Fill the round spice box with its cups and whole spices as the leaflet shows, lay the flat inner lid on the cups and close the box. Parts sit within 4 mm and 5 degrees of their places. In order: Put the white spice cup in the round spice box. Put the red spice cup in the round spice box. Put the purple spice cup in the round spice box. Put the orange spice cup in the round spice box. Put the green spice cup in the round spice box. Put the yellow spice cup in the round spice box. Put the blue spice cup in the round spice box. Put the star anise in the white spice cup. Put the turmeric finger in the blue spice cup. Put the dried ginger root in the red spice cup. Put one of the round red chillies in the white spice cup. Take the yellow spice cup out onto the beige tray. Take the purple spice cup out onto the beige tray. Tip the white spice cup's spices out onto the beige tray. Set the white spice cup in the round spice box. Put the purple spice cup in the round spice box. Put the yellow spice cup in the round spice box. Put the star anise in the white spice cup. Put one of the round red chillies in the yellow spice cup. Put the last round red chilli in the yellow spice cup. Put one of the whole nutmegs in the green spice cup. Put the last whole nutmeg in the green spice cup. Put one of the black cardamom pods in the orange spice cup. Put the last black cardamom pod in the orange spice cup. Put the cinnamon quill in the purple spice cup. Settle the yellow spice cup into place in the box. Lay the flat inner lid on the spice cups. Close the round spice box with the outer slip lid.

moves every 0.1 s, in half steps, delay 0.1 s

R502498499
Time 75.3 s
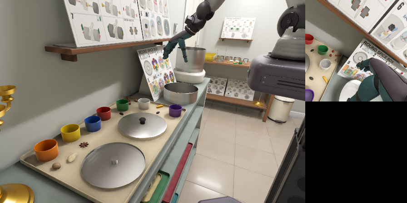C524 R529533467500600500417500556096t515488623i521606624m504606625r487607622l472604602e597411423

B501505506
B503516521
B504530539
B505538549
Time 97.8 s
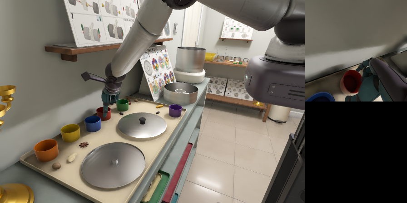C524 R450587426483598495475500597049t515503624i515590625m506544574r490540566l479539560e514477355

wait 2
Rt499512500i500488500
hold
Rt500511500i500489500
Rt501501500i501499500
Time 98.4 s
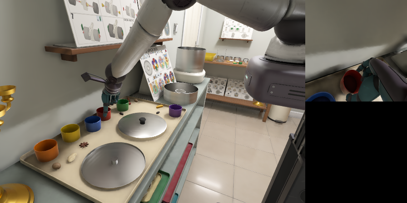C524 R450587426483598495475500597039t515510625i515583625m506544574r490540566l479539560e514477355

Rt501506500i501493500m500500498r500500498l500500498
Rt501512499i502487499m500500497r500500497l501500497
R507490501500502500500t500513499i501487499m500500497
R515474504t501515498i501485498m500500497r500500497l501501497
R537464509500504500500t501515498i501485498m500500497r499500497
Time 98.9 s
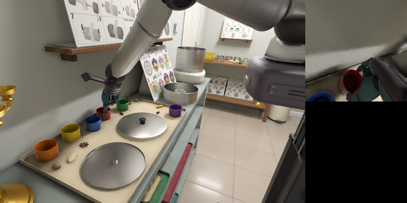C524 R450587426483598496475500597037t515510625i515582626m506544571r491540564l479539557e514477355

R570466518500506500500m500500497l500500498
R600472526500510500500m500500497r500500497l500500498
R621478537500512500500
R626478548500514500500m500500497r500501497l500501498
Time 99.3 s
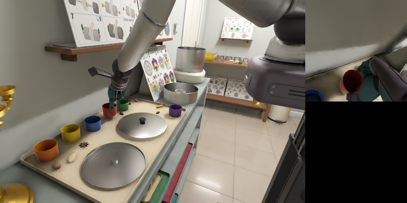C524 R459582428483598496478500598037t515510624i515581625m506544568r490540561l479540555e516469354

R626478558500514500500
R622474567500514500500m500500497r500501498l500501498
R617472576500514500500
R611470583500512500500m500501498r500501498
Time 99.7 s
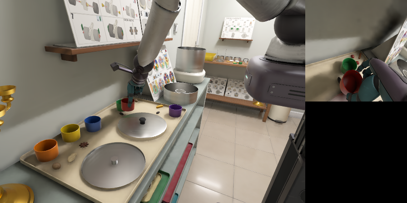C524 R479579436482598498486500599037t515510624i515581625m506544565r490541558l478541552e518460359

R606470590499512498500
R599470595499512498500
R595470599500512500500
R592470603500514500500e525466601
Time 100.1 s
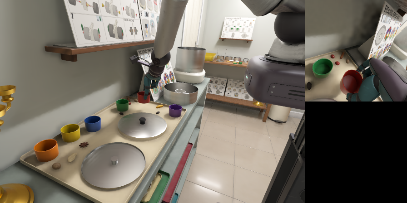C524 R496574450483599499493500600038t515510624i515581625m506545563r490542556l478541551e520451374

R589472606500514500500
R586476610500514500500
R583480613500514500500
R578484616500514500500
